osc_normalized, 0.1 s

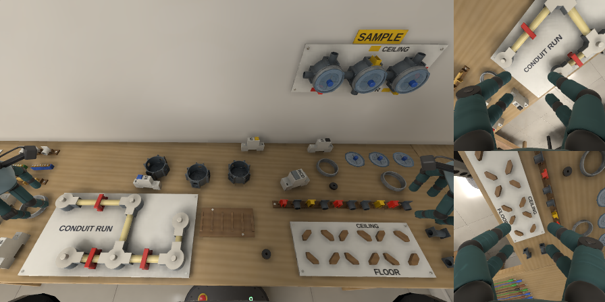R 297 -441 1072, 0 0 -100, 94 -35 0, 49, tips 18 -33 131, 19 33 131, -19 33 131, -19 -33 131. L 319 464 1047, 2 2 -100, -73 -68 -3, 49, tips 19 33 131, 19 -33 131, -19 -33 131, -19 33 131. Base. Head 0 52. Camera 126 0 1476, 61 0 -79, 0 -100 0

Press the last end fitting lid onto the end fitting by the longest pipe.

[0.000, 0.000, 0.000, 0.000, 0.000, 0.000, 0.12, 0.000, 0.000, 0.000, 0.000, 0.000, 0.000, 0.000, 0.000, 0.000, 0.000, 0.000, 0.000, -0.020, -0.030, 0.030, -0.005, 0.000, -0.016, 0.11, 0.000, 0.000, 0.000, 0.000, 0.000, 0.000, 0.000, 0.000, 0.000, 0.000, 0.000, 0.000, 0.000, 0.000, 0.000, 0.000, 0.000]
